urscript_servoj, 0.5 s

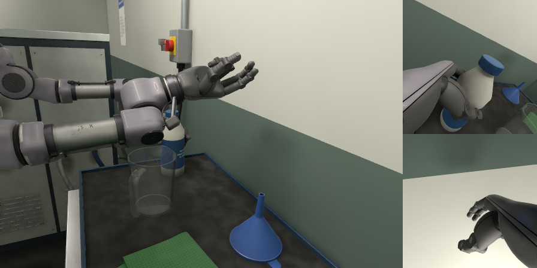R joints 18 3 76 -140 -18 9, 676 -272 1337, 53 -57 63, 84 43 -32, 58, tips 15 10 125, 24 83 125, 5 83 125, -11 40 66, -27 37 60. L joints 25 -8 65 52 -51 2, 627 14 1080, 0 -87 -50, -100 0 0, 73, tips 13 -4 124, 25 -96 127, 5 -89 125, -15 -90 122, -37 -91 108. Torso joints 722. Camera 373 -718 1371, 41 85 -33, 91 -42 4
servoj([0.3179, 0.0521, 1.3302, -2.4459, -0.3064, 0.1517]) # right
rq_move(101) # right
set_thumb([0.015, 0.010, 0.125]) # right
set_index([0.024, 0.083, 0.125]) # right
set_middle([0.005, 0.083, 0.125]) # right
set_ring([-0.011, 0.040, 0.066]) # right
set_little([-0.027, 0.037, 0.060]) # right
servoj([0.4410, -0.1313, 1.1286, 0.9026, -0.8819, 0.0412]) # left
rq_move(60) # left
set_thumb([0.013, -0.004, 0.124]) # left
set_index([0.025, -0.096, 0.127]) # left
set_middle([0.005, -0.089, 0.125]) # left
set_ring([-0.015, -0.090, 0.122]) # left
set_little([-0.037, -0.091, 0.108]) # left
set_torso([0.722])

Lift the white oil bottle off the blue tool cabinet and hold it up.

servoj([0.3938, -0.0812, 1.3328, -1.9110, -0.4788, 0.3171]) # right
rq_move(100) # right
set_thumb([0.015, 0.010, 0.124]) # right
set_middle([0.005, 0.084, 0.125]) # right
set_little([-0.027, 0.038, 0.060]) # right
servoj([0.5021, -0.1800, 1.1229, 0.8271, -0.9193, 0.0195]) # left
rq_move(99) # left
set_thumb([0.021, -0.056, 0.112]) # left
set_index([0.023, -0.076, 0.129]) # left
set_middle([0.005, -0.077, 0.123]) # left
set_ring([-0.015, -0.088, 0.122]) # left
set_little([-0.038, -0.092, 0.108]) # left
